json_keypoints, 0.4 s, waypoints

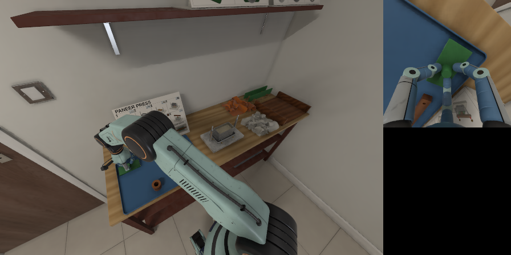R 539 306 34, 0 1 -100, 100 0 0, 27, tips 0 -21 147, 19 11 147, -18 11 147. Base. Camera 42 169 712, 61 -35 -71, -50 -86 0
{"arm": {"points": [538.7, 304.8, 153.7, 515.9, 305.4, 33.6, 562.6, 305.6, 33.8], "thumb": [0.0, -21.2, 146.6], "index": [18.6, 10.8, 146.6], "middle": [-18.4, 10.7, 146.9]}, "base": [0.0, 0.0, 0.000]}

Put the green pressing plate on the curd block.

{"arm": {"points": [538.7, 304.5, 153.9, 527.0, 305.2, 33.9, 551.4, 305.2, 34.0], "thumb": [0.0, -16.2, 146.6], "index": [11.4, 6.2, 146.8], "middle": [-14.8, 8.2, 146.2]}, "base": [0.0, 0.2, 0.000]}
